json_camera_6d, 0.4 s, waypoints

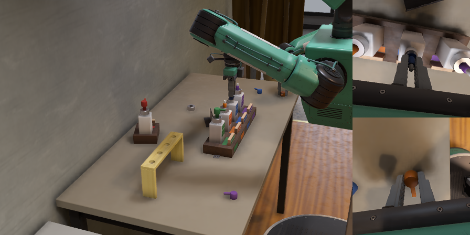R 524 -122 2224, 2 90 43, 92 15 -36, 23. L 229 -101 1874, 2 91 42, 37 -40 84, 11. Base. Camera 867, -3 -90 -43
{"right": {"position": [0.524, -0.122, 2.224], "rotation": [0.389, -0.402, 0.829, 0.921, 0.145, -0.361], "gripper": 0.023}, "left": {"position": [0.229, -0.101, 1.874], "rotation": [-0.928, -0.139, 0.345, 0.371, -0.401, 0.838], "gripper": 0.011}, "base": [0.000, 0.000, 0.000]}

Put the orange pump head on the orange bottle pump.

{"right": {"position": [0.524, -0.119, 2.225], "rotation": [0.389, -0.402, 0.829, 0.921, 0.146, -0.361], "gripper": 0.000}, "left": {"position": [0.229, -0.092, 1.879], "rotation": [-0.928, -0.139, 0.345, 0.371, -0.402, 0.837], "gripper": 0.000}, "base": [0.000, 0.000, 0.000]}
